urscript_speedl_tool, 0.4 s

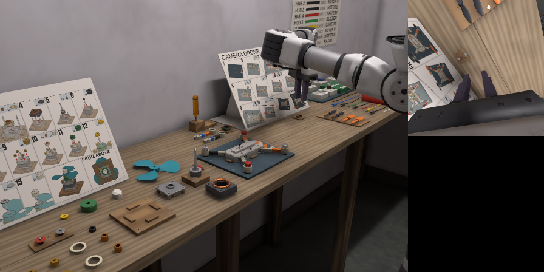R 367 400 1442, -1 100 0, 45 0 -89, 27. Base. Camera 504, 0 36 93, 100 0 0

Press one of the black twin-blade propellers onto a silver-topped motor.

speedl(in_tool([0.237, -0.005, 0.038, 0.00, 0.00, -0.49]), a=5)
rq_move(193)
set_base([0.000, 0.000, 0.000])
